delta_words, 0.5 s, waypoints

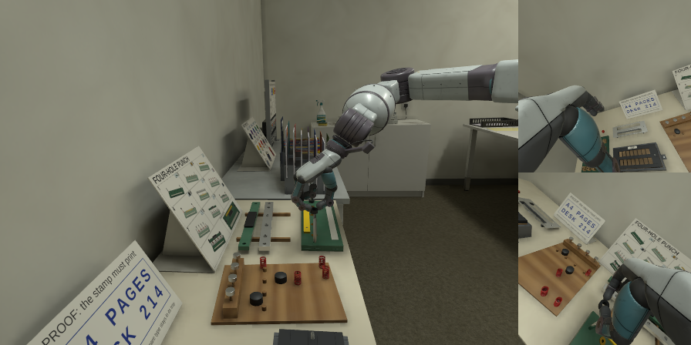R 134 347 853, -2 100 -1, -99 -2 -13, 5, tips 24 39 134, 27 73 136, 8 55 83. L 111 -110 403, 0 100 0, 98 0 20, 119, tips 22 14 152, 30 -130 154, 6 -130 154. Camera 479, -1 26 96, 100 4 0

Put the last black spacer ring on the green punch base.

R right 10 down 9 away 21 cw 4 tipright 1 close 5t501504499i501496498m500500500 L right 0 tipaway 0
